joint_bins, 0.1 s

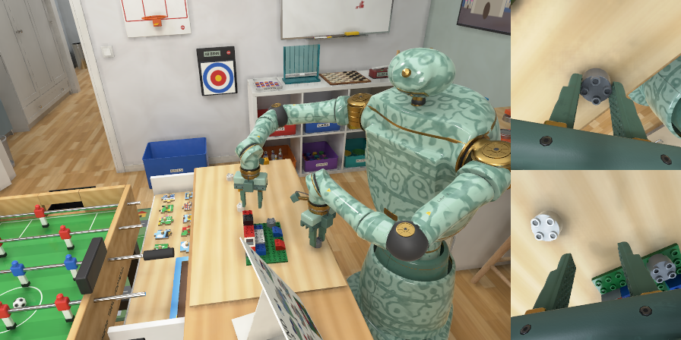R joints 93 50 -84 97 -131 105 -39, 551 -273 64, 1 0 -100, -79 61 0, 47. L joints 85 8 -86 98 109 -115 50, 439 -31 31, 0 0 -100, -98 -22 0, 31. Torso joints 199. Base. Camera 974 660 780, -37 -79 -49, -89 45 -4

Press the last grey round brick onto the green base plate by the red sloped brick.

128 131 129 120 129 127 128 109 128 128 128 128 128 128 128 48 128 128 128 128
